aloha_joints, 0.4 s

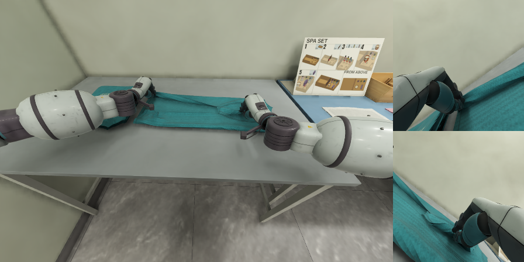R joints 114 63 -97 128 -8 -62 92, 774 -207 840, 66 0 -75, 75 10 66, 0, tips 21 48 154, 32 63 155, 6 60 154. L joints 113 59 -91 107 -4 -46 90, 915 278 841, 66 1 -75, -75 6 -66, 0, tips 20 -50 154, 31 -60 154, 6 -65 155. Torso joints 272. Base. Head 2 46. Camera 260 3 1222, 70 3 -72, 4 -100 0
[1.969, 1.035, -1.583, 1.862, -0.071, -0.804, 1.573, 0.00, 0.020, -0.050, 0.154, 0.031, -0.060, 0.154, 0.006, -0.065, 0.155, 1.993, 1.105, -1.694, 2.238, -0.142, -1.082, 1.605, 0.00, 0.021, 0.048, 0.154, 0.032, 0.063, 0.155, 0.006, 0.060, 0.154, 0.272, 0.000, 0.000, 0.000, 0.039, 0.800]

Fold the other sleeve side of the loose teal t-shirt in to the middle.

[1.966, 1.041, -1.579, 1.868, -0.072, -0.792, 1.578, 0.12, 0.021, -0.037, 0.153, 0.030, -0.078, 0.155, 0.006, -0.080, 0.155, 1.992, 1.106, -1.694, 2.241, -0.142, -1.083, 1.605, 0.15, 0.022, 0.035, 0.153, 0.031, 0.081, 0.156, 0.006, 0.081, 0.155, 0.272, 0.000, 0.000, 0.000, 0.040, 0.800]
